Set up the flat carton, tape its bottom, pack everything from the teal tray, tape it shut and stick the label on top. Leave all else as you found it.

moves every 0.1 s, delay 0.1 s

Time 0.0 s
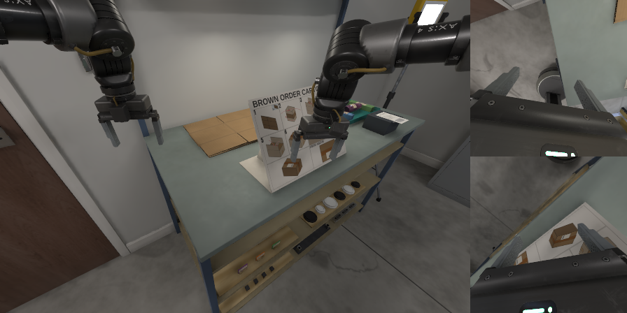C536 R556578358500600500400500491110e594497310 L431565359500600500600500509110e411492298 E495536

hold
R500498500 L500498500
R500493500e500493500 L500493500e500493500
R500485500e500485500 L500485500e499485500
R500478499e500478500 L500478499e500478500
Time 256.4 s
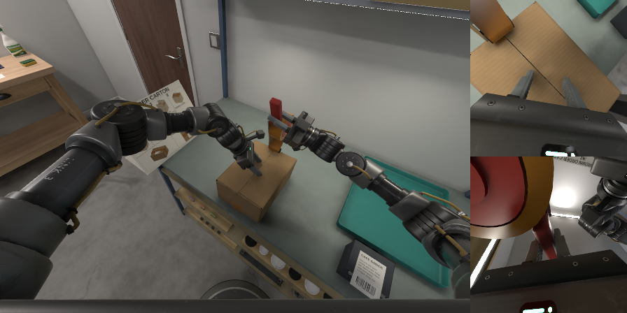C549 R528588378417472548444540427022e619606289 L524642361557582496493500400065e435564331 E500549

R490509487506500495500 L470495516501516506522
R489510487506500495500 L463501516501516506500
R489510488506500495500 L466504513501516505500
R492509490505499496500 L477508508501511504500
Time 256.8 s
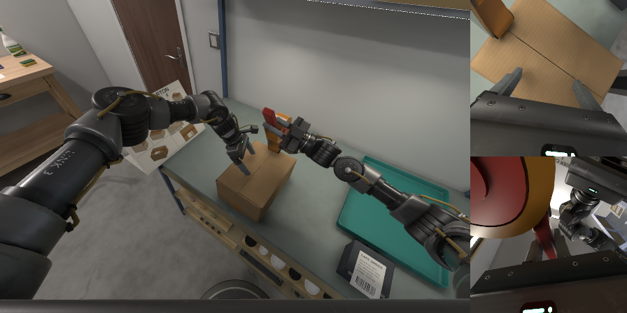C549 R523591372415473545448552432022e620606288 L513640366548586486472500404100e439557332 E500549

R494508491503499497500 L491511504501506502500
R489508485503500497500 L499509500
R482509477504500497500e500505494 L500506500
R476510470504500497500e499507492 L500506500500500501500
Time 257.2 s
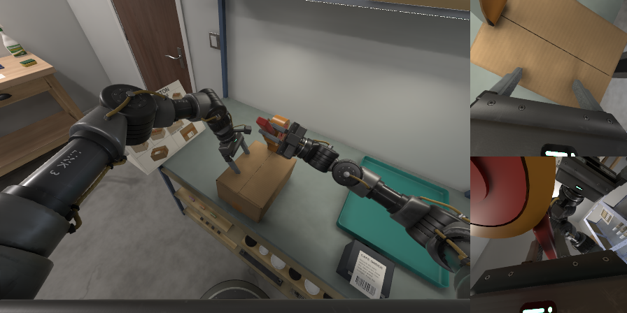C548 R519593367413476542452561437022e620607287 L507643369544588482462500408100e442556332 E500549

R472511465505500496500
R469512461506500496500
R468513459506499495500
R468514459506499495500
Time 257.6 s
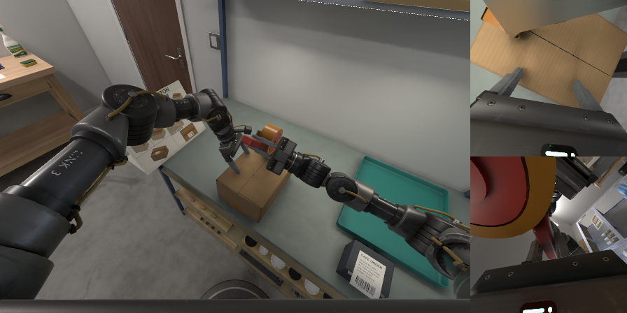C548 R508597353411478541456571444022e619610284 L507643369544588482462500408100e442556332 E500549

R467514459506499495500
R468515460506499495500
R468515460506499495500
R469516460506500495500
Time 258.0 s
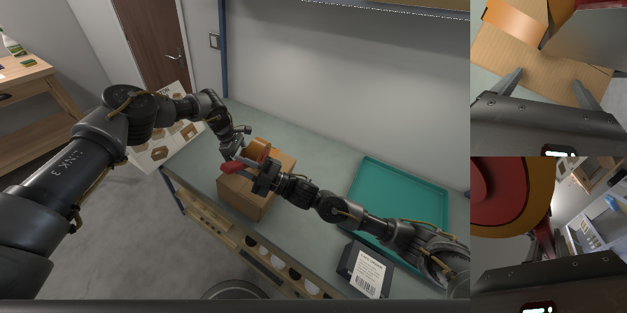C548 R495603335409481538464580453022e614617280 L507643369544588482462500408100e442556332 E500549

R469515461506500496500
R469516461506499496500e479520486
R470517462505499495500e478519485
R471517462505500495500e477519482
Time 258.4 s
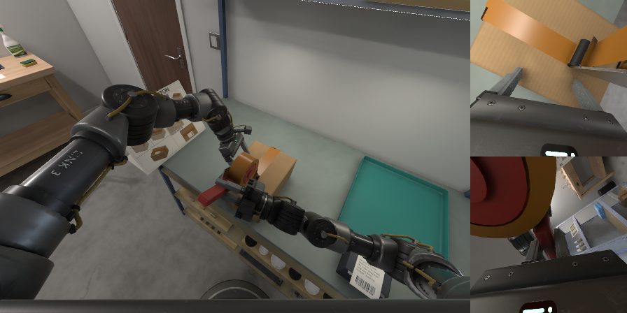C548 R482609319408485536471588463022e606625274 L507643369544588482462500408100e442556332 E500549

R472517463505500496500
R475515468505500497500
R479512474503500497500
R483507479501500498500
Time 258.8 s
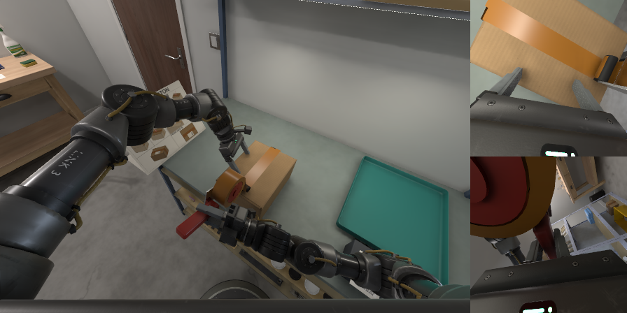C548 R471615303407489534479594473022e597633267 L507643369544588482462500408100e442556332 E500549

R486503482500499500500
R489504486
R492507490499500500500
R496508496
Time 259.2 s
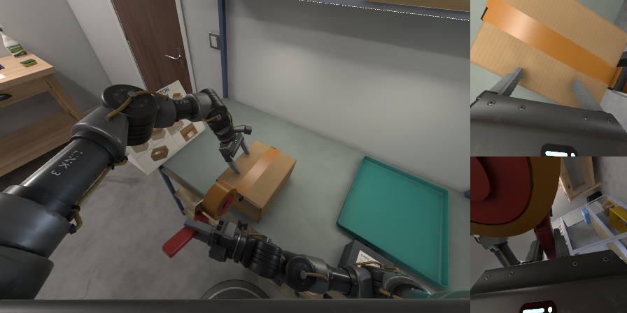C548 R465618295406490534481595474022e591636261 L507643369544588482462500408100e442556332 E500549

R500509501502500499500
R504508507
R506505510
R505508508
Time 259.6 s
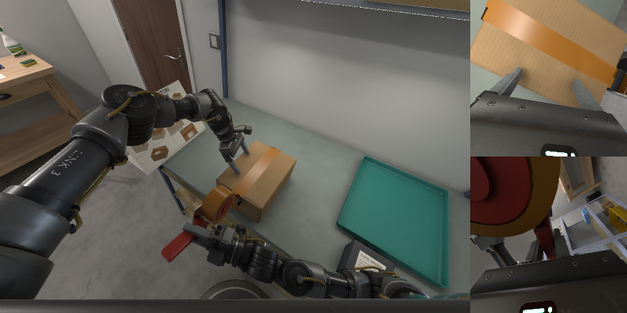C548 R464622295406490534481595475022e591637260 L507643369544588482462500408100e442556332 E500549

R503515505
R503520505
R503521505
R503521505
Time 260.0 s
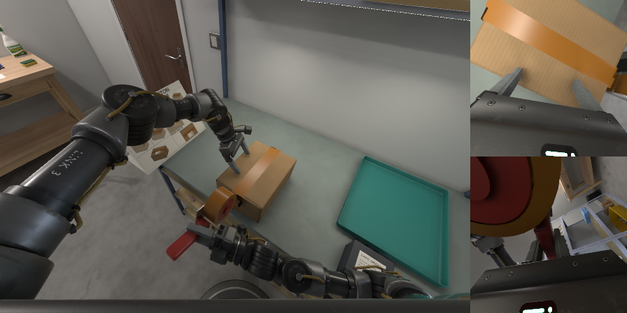C548 R465627296406490533480594473022e592637259 L507643369544588482462500408100e442556332 E500549

R503519505
R502513505
hold
hold
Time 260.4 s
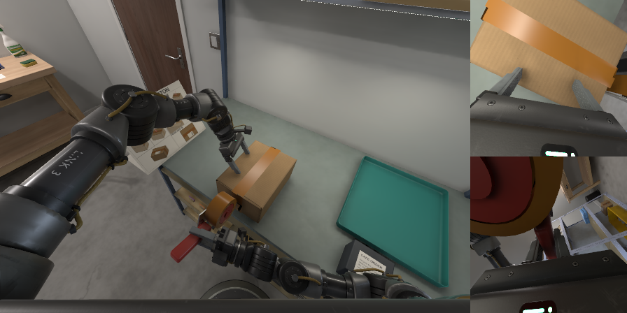C548 R465634296406490533480594473022e592637258 L507643369544588482462500408100e442556332 E500549

hold
R499489500498501501500
R496477496494501505500
R493467492492500506500e492504496
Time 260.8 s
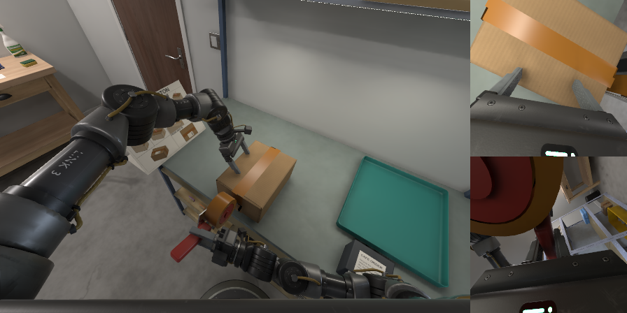C548 R465632295407489534478593471022e591638256 L507643368544588482462500408100e442556332 E500549

R493463492493500506500e491503498
R494458493496500504500e490503501
R494455494498500502500e488502503
R496453496e487502508
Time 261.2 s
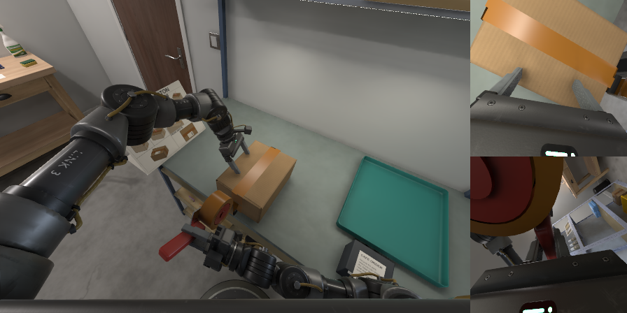C548 R463618292408486536471588462022e588639256 L507643369544588482462500408100e442556332 E500549

R498457498e487501511
R499473500e491501508
R499489501e496500504
Re500499502
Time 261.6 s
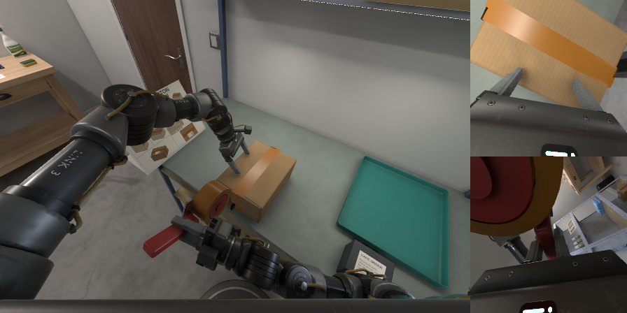C548 R461602291408485536471587461022e583639259 L507643369544588482462500408100e442556332 E500549

hold
hold
R523501512506493494500 L500495500
R545501524510487489500 L499484501500500500506
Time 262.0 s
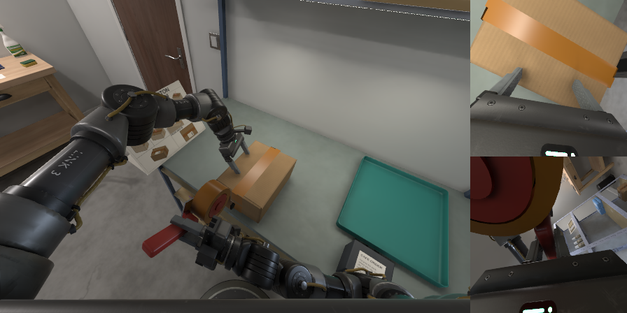C548 R461602291408485536471587461022e583639259 L507643369544588482462500408100e442556332 E500549

R559500533512483486500 L497470508500500500500
R561501532511483485500 L494464513500500500508
R560501529510484484500e568420542 L491467513500500500500
R558502527509485483500e557423528 L489475509
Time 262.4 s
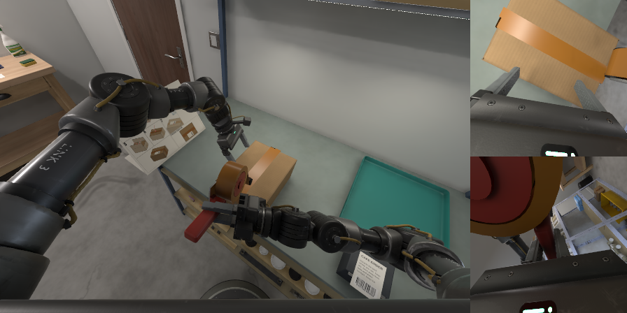C549 R481603300401497514493595469022e611616282 L505633370543588482462500408109e439549331 E500549

R558502529508485482500e546427518 L490480508
R560502531507486481500 L491483509
R561502533505488480500 L495490507
R562503532504489480500
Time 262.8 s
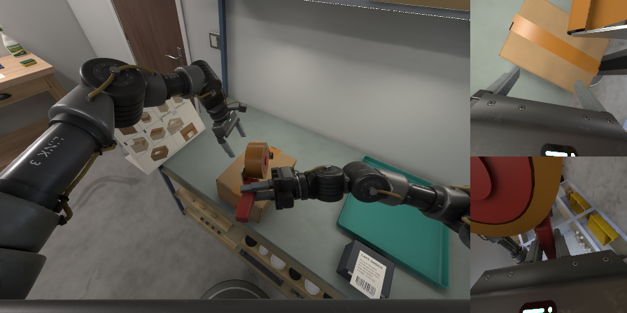C549 R505604312402521494522595480022e632587291 L502624375544588482462500407109e441543332 E500549

R561502532503490479500
R562501532502492478500
R562501532501494478500
R562502533501495478500e497459514
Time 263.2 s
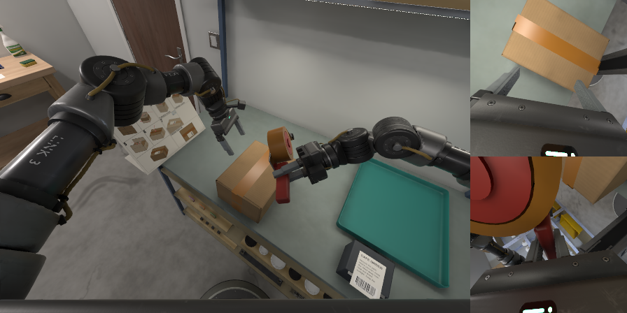C549 R530605325414548482550585486022e637568294 L501623376543588482462500408109e441543332 E500549

R563501534500497478500e493459517
R563501533499499478500e488456519
R562504532498501478500e485451519
R560510531498502477500e478448521 Le500499500
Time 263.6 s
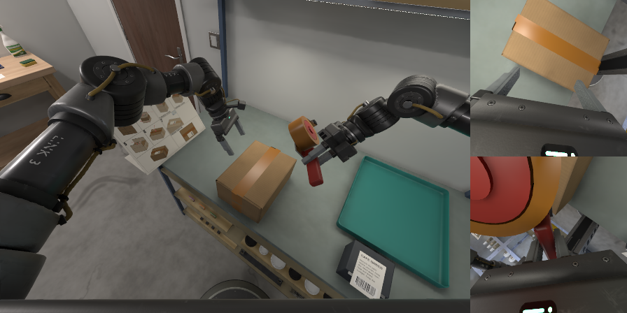C549 R556608338433570477574567487022e635553300 L501624376543588482462500408109e441543331 E500549

R554526528497505477500e476463520
R545540524497507478500e474486520
R530553516497509479500e477508519
R517562508497511480500e481523517
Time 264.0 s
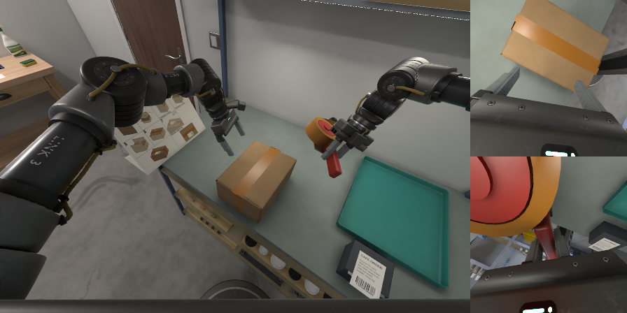C549 R577617349455585474589540478022e625538309 L501623376544588482462500407109e441543332 E500549

R509567502497513481500e483532515
R505569500497515481500e481537514
R503568499497516483500e479540514
R502562501498516485500e478538512
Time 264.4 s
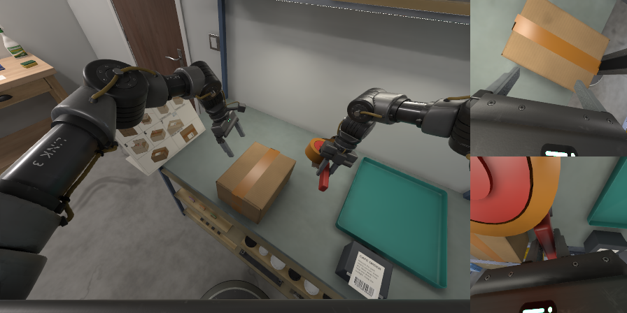C549 R582645351474593473591514460022e616552316 L501624376543588482462500408109e441544332 E500549

R502539501500511490500e486524507
R502515500e497510502
R502500501e503500500
Re502500500
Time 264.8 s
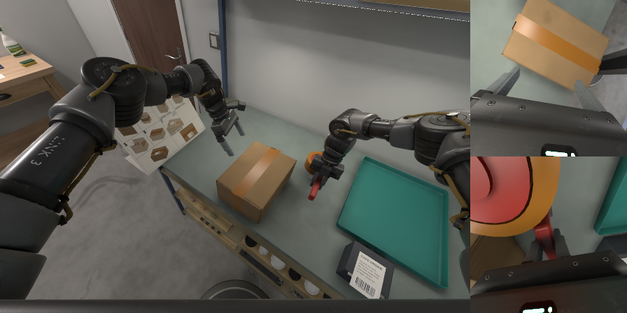C549 R582662351483595473584500446022e609562319 L501624376544588482462500408109e441544331 E500549

hold
hold
hold
R499498500 L499500500
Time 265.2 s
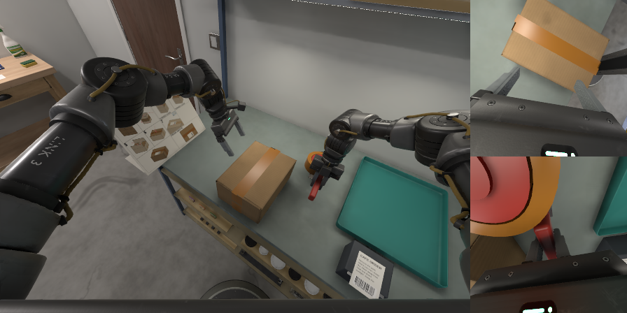C549 R582662351483595474584500446022e609562319 L501624376543588482462500408109e441544332 E500549

hold
R500497500
hold
hold
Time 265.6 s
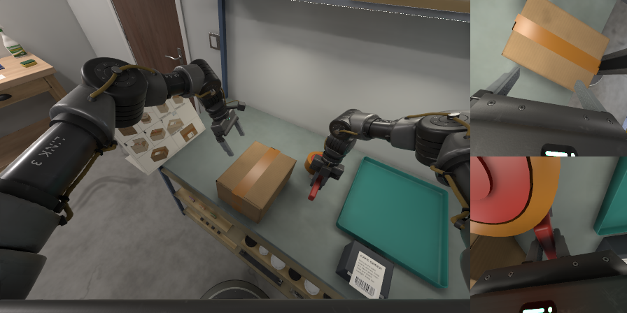C549 R582662351483595474584500446022e609562319 L501624376543588482462500408109e441544332 E500549

hold
R500517500
R500534500
R501537499
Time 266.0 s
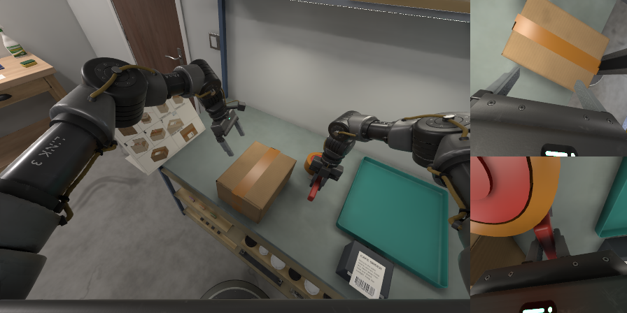C549 R582666351483595474584500446022e609563319 L501624376543588482462500408109e441544332 E500549

R500525501
R500515500
R500510500501500500538
hold
